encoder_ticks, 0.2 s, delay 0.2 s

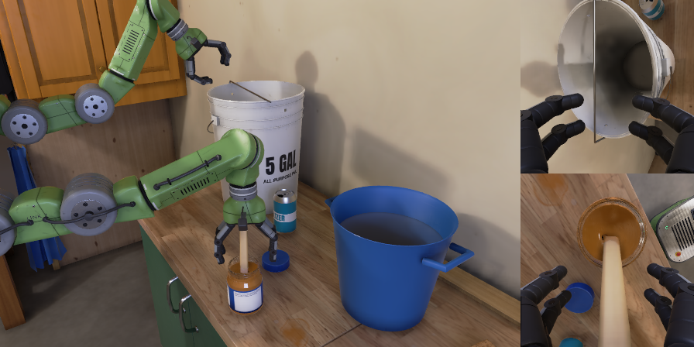R joints 13 13 66 29 127 138 -35, 581 -316 97, 0 0 -100, -86 52 0, 100, tips 18 -58 146, 18 58 146, -18 58 147, -18 -58 147. L joints -7 60 26 62 129 138 127, 748 103 433, 63 -11 -77, -76 13 -64, 55, tips 18 36 135, 18 -35 135, -18 -35 135, -18 35 135. Torso joints 733. Camera 211 -991 634, 48 78 -40, 84 -54 -3
2199,2197,2801,2377,3496,3622,1650,100,18,-58,146,18,58,146,-18,58,147,-18,-58,147,1963,2727,2349,2750,3520,3614,3489,55,18,36,135,18,-35,135,-18,-35,135,-18,35,135,733

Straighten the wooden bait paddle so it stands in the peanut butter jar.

2199,2197,2793,2382,3500,3616,1655,100,18,-58,146,18,58,146,-18,58,146,-18,-58,146,1963,2728,2348,2750,3520,3613,3490,55,18,36,135,18,-35,135,-18,-35,135,-18,36,135,733
